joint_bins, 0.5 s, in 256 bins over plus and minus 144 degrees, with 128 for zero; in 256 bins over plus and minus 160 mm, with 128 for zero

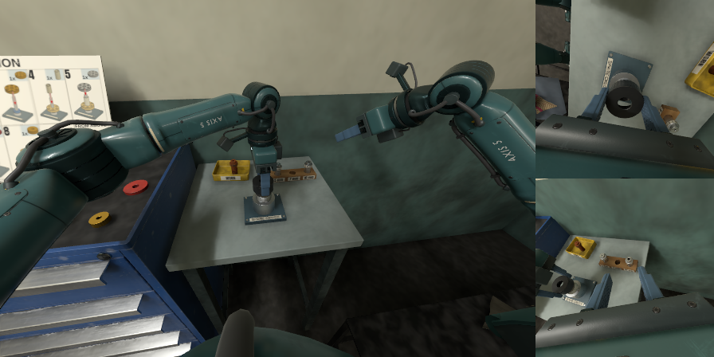R joints 59 62 -28 115 -106 78 17, 523 -274 211, 71 32 -63, 41 -91 0, 46. L joints 96 2 -83 69 -87 98 161, 490 -48 99, -1 -1 -100, 100 6 -1, 56. Torso joints 302. Base. Head -7 37. Camera 116 -11 395, 80 -10 -60, -13 -99 0

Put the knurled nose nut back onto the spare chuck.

128 128 128 128 128 128 128 107 128 128 128 128 128 128 128 108 128 128 128 128 128 128
